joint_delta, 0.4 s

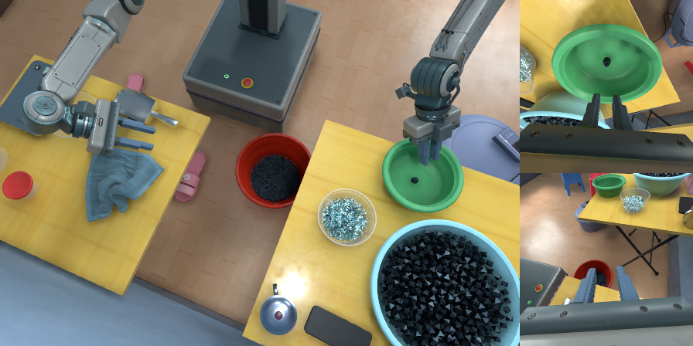R joints 47 -10 53 49 -107 90, 678 32 186, -28 77 -58, 94 34 0, 30. L joints -18 71 103 36 -62 70, 473 653 130, 38 39 -84, -72 70 0, 18. Torso joints 590. Camera 883 411 919, -28 -14 -95, -36 93 -3

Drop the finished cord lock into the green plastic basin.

R500500501500500500500 L491519507510505514500
